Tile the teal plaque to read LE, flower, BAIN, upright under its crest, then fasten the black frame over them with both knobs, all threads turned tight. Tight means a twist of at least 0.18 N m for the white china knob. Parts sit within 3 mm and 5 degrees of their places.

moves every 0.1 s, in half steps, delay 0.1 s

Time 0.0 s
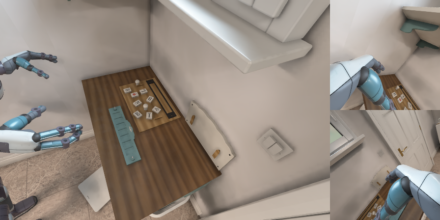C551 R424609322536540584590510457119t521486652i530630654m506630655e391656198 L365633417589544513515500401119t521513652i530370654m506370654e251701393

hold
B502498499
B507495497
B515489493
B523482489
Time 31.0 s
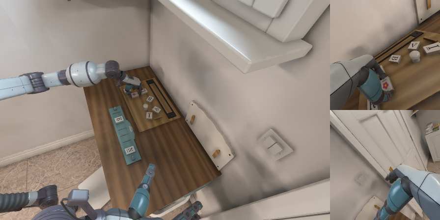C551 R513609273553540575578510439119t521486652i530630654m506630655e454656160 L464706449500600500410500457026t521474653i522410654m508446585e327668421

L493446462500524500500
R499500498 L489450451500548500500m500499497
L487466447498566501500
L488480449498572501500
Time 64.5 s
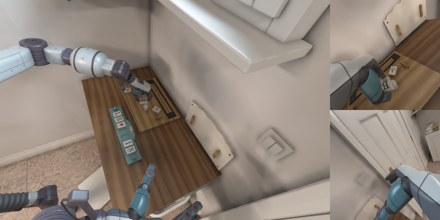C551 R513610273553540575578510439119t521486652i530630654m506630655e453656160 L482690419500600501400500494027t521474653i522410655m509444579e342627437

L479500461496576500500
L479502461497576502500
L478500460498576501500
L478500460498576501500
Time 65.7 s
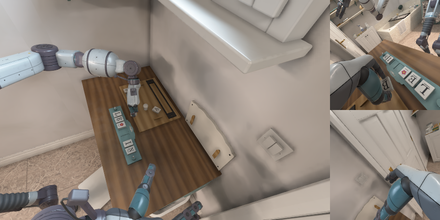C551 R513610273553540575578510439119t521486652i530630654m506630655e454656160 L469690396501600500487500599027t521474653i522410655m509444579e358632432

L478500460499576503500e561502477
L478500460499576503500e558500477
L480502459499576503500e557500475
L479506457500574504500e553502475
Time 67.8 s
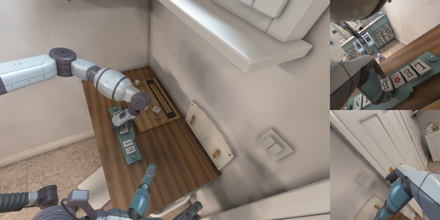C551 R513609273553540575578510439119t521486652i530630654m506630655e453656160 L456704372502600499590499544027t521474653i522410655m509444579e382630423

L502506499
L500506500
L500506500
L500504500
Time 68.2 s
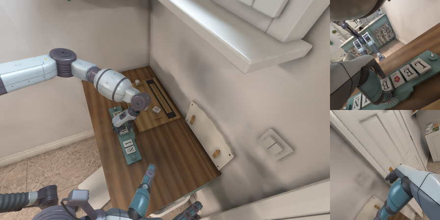C551 R513610273553540575578510439119t521486652i530630654m506630655e453656160 L456705372502600499590499544027t521474653i522410655m509444579e382631423

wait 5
Lt501493499i501507499
Lt500499500i500501500
Lt500501500i500499500
hold
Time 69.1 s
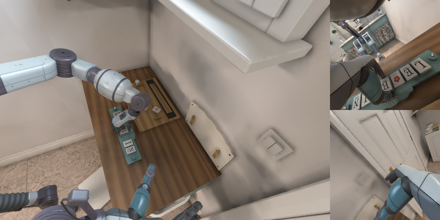C551 R513609273553540575578510439119t521486652i530630654m506630655e453656160 L456706372502600499590499544029t521476653i522409655m509444579e382631422

Lt500501500i500499500
Li500499500
Lt500505500i499495500m500500501
Lm500501506
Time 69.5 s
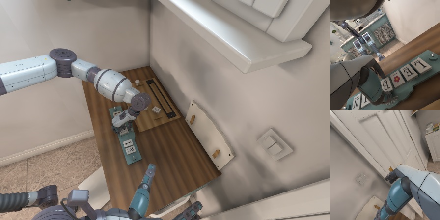C551 R513609273553540575578510439119t521486652i530630654m506630655e453656160 L456706372502600499590499544031t521477653i522407655m509444579e382631422

Lt500503500i500497500m500502509
Lm500502509
L502486503m500500507
L510460508m500499505
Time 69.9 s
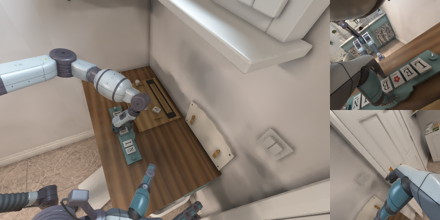C551 R513609273553540575578510439119t521486652i530630654m506630655e453656160 L456706372502600499590499544036t521481653i522403655m509447589e382631423

L521436520500490500500t500501500i500499500
L536426532500470500500e501466509
L546440542500450500500e496470509
L552462548500438500500t500501500e491484508
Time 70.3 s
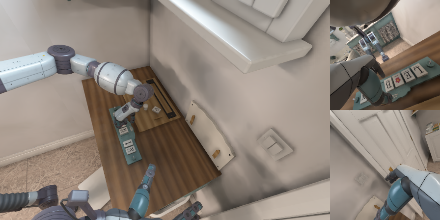C551 R513610273553540575578510439119t521486652i530630654m506630655e453656160 L461693377502600500583498555037t521481653i522402655m509446592e382627424

L550486547500432500500e486498508
L547498547500428500500e483502510
L547502544500428500500e478504511
L548502546500428500500e476506510
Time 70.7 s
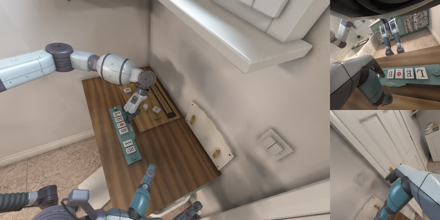C551 R513610273553540575578510439119t521486652i530630654m506630655e453656160 L471690386501600500549499587038t521482653i522402655m509446592e380625425

L547502544502428499500e472504512
L546502545502428499500e473500514
L546502545501428497500e472498515
L547502547501428497500e469502514
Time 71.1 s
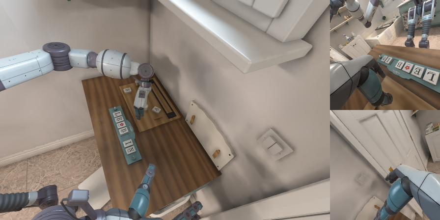C551 R513609273553540575578510439119t521486652i530630654m506630655e453656160 L481690395499600501501499600038t521482653i522402655m509446592e376625427

L548502546501428497500e471498513
L547502544501428497500e473496514
L548502546501428497500e475494513
L548506546501428497500e478494511
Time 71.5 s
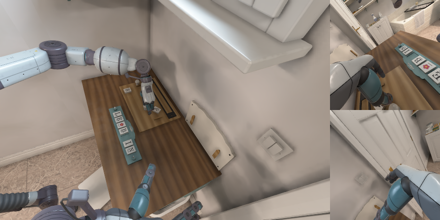C551 R513610273553540575578510439119t521486652i530630654m506630655e453656160 L492690405499600500448499585038t521482653i522402655m509446592e371624430

L550516547501432497500e485496507
L548528546501438497500e497500502
L540544539501454497500
L532552530502474496500
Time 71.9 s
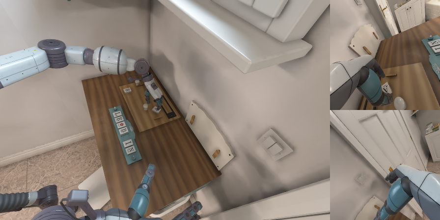C551 R513609273553540575578510439119t521486652i530630654m506630655e454656160 L501694414499600499417500556038t521482653i522402655m509446592e371624430

L519546519503490498500
L510526508
hold
hold
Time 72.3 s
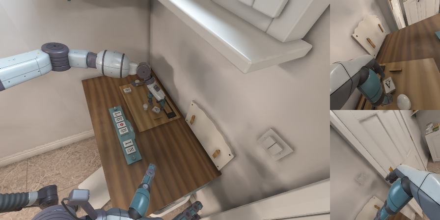C551 R513609273553540575578510439119t521486652i530630654m506630655e454656160 L504700417500600500415500552038t521482653i522402655m509446592e373627428

L497502499500500500500
hold
L500502500
hold
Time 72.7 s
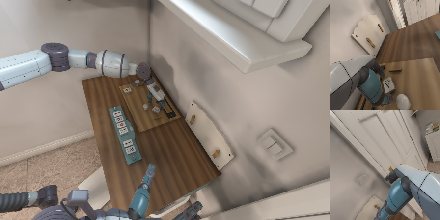C551 R513609273553540575578510439119t521486652i530630654m506630655e454656160 L504700417500600500415500552038t521482653i522402655m509446592e372627428

hold
L504510495
L508520490499502498500t500498500i500502500
L506528491t500494500i500506500
L502526496500502500500t500491500i500509500
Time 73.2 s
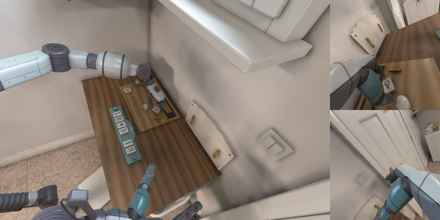C551 R513609273553540575578510439119t521486652i530630654m506630655e454656160 L505702416500600500415500553037t521482653i522403655m509446592e373628428

Lt500489500i500506500
L499506498t500496500i500502500
Lt501497499i501506499
Lt501493498i502512498m500500496
